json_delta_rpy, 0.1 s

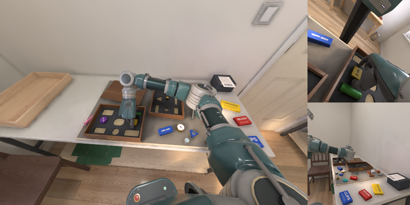R 431 12 36, 0 0 -100, -95 33 0, 28, tips 15 18 124, 16 78 125, 6 45 63, -10 43 56, -22 42 50. Base. Head -14 49. Camera 129 -22 514, 63 -16 -76, -25 -97 0

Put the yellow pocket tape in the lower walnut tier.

{"arm": {"position": {"x": 0.2, "y": 0.2, "z": 4.4}, "index": {"index_x": 0.0, "index_y": -0.9, "index_z": 0.4}}}
